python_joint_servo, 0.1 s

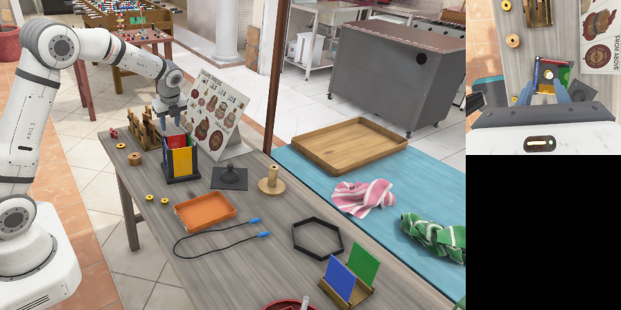R joints -15 25 95 17 52 99, 605 201 227, 9 27 -96, 99 -8 7, 42. Torso joints 480. Camera 122 -787 810, 52 66 -55, 80 -60 4
arm.servo_j([-0.262, 0.442, 1.660, 0.305, 0.901, 1.732])
arm.gripper.move(0.042)
torso.move(0.480)

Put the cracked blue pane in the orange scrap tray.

arm.servo_j([-0.278, 0.429, 1.736, 0.370, 0.826, 1.836])
